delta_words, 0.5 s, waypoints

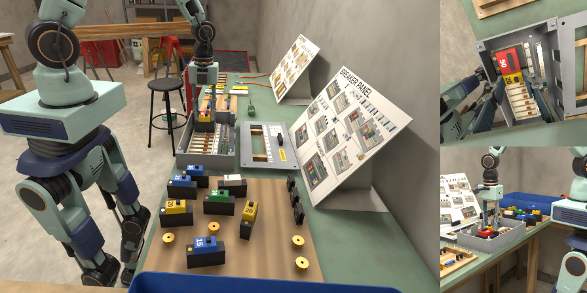R -52 401 872, 0 100 0, 100 0 -7, 43. Base. Camera 486, 1 53 85, 100 -1 0

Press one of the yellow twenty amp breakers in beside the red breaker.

R left 1 down 23 tipaway 0 close 10
